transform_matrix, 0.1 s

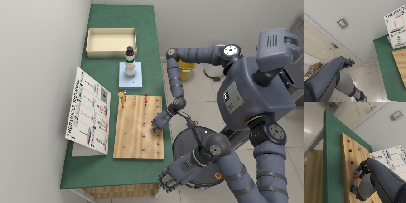R 453 -19 18, 27 -14 -95, 70 71 10, 2, tips 17 34 106, 18 59 108, 6 43 74, -10 40 66, -22 39 60. L 462 316 349, 0 0 -100, -92 -38 0, 96, tips 15 12 123, 21 -106 124, 4 -106 125, -13 -107 122, -28 -104 102. Base. Camera 619 469 1090, -12 -53 -84, -99 11 7
right matrix: -0.663 0.697 0.273 0.453 0.690 0.710 -0.139 -0.019 -0.291 0.096 -0.952 0.018; gripper: 0.002; thumb: 0.017 0.034 0.106; index: 0.018 0.059 0.108; middle: 0.006 0.043 0.074; ring: -0.010 0.040 0.066; little: -0.022 0.039 0.060
left matrix: 0.380 -0.925 -0.001 0.462 -0.925 -0.380 -0.004 0.316 0.003 0.003 -1.000 0.349; gripper: 0.096; thumb: 0.015 0.012 0.123; index: 0.021 -0.106 0.124; middle: 0.004 -0.106 0.125; ring: -0.013 -0.107 0.122; little: -0.028 -0.104 0.102
base: 0.000 0.000 0.000

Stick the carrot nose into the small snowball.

right matrix: -0.662 0.698 0.273 0.454 0.691 0.709 -0.140 -0.019 -0.291 0.096 -0.952 0.017; gripper: 0.000; thumb: 0.018 0.035 0.106; index: 0.019 0.052 0.106; middle: 0.006 0.043 0.071; ring: -0.010 0.040 0.063; little: -0.021 0.039 0.057
